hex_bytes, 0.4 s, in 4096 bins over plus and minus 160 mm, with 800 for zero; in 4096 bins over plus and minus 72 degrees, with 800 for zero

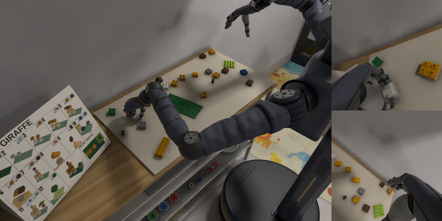R 345 591 1162, 0 100 0, -71 0 70, 96, tips 15 -12 123, 21 106 124, 4 106 125, -13 107 122, -28 104 102. L -135 860 851, 1 100 0, 94 -1 -35, 26, tips 15 -26 124, 24 -68 125, 6 -68 125, -10 -40 64, -21 -39 58. Camera 889, 0 70 72, 100 0 0

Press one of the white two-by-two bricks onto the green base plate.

800800800800800800000800800800800800800800800800800800800800800800811806783800800800E308007DE7F07FB8267EF7FA8257F28028027CB8007FF7DB
